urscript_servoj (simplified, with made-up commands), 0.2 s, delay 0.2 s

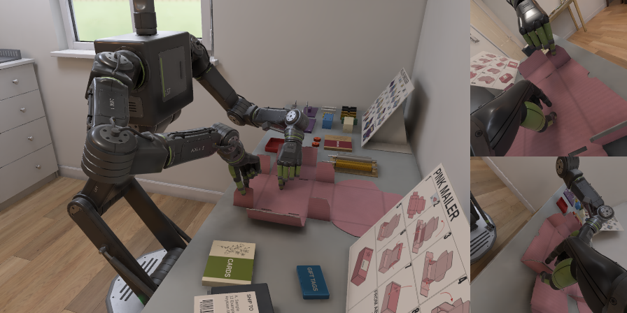R joints 64 58 -88 123 74 -43 -31, 361 -114 71, 21 0 -98, 0 100 0, 9, tips 15 29 124, 15 63 126, 6 44 74, -10 40 66, -22 39 60. L joints 32 21 -38 87 74 -74 -57, 446 34 18, 0 -17 -99, -1 99 -17, 4, tips 17 -35 123, 15 -64 126, 6 -44 74, -10 -40 66, -22 -39 59. Torso joints 421. Base. Camera 617 -973 590, -29 86 -42, 95 31 -1
right: servoj([1.1097, 1.0084, -1.5314, 2.1521, 1.2909, -0.7464, -0.5368])
right: rq_move(231)
right: set_thumb([0.015, 0.029, 0.124])
right: set_index([0.015, 0.063, 0.126])
right: set_middle([0.006, 0.044, 0.074])
right: set_ring([-0.010, 0.040, 0.066])
right: set_little([-0.022, 0.039, 0.060])
left: servoj([0.5593, 0.3703, -0.6548, 1.5126, 1.2922, -1.2909, -0.9985])
left: rq_move(244)
left: set_thumb([0.017, -0.035, 0.123])
left: set_index([0.015, -0.064, 0.126])
left: set_middle([0.006, -0.044, 0.074])
left: set_ring([-0.010, -0.040, 0.066])
left: set_little([-0.022, -0.039, 0.059])
set_torso([0.421])
set_base([0.000, 0.000, 0.0000])

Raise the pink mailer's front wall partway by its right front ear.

right: servoj([1.1130, 1.0075, -1.5298, 2.1430, 1.3048, -0.7472, -0.5492])
right: rq_move(255)
right: set_thumb([0.016, 0.037, 0.122])
right: set_index([0.016, 0.056, 0.123])
right: set_middle([0.006, 0.044, 0.073])
right: set_ring([-0.010, 0.040, 0.065])
right: set_little([-0.021, 0.039, 0.058])
left: servoj([0.5414, 0.3631, -0.6599, 1.4835, 1.2912, -1.2728, -1.0308])
left: rq_move(198)
left: set_thumb([0.012, -0.018, 0.126])
left: set_index([0.015, -0.065, 0.126])
left: set_little([-0.021, -0.039, 0.060])
set_base([0.000, 0.000, -0.0001])
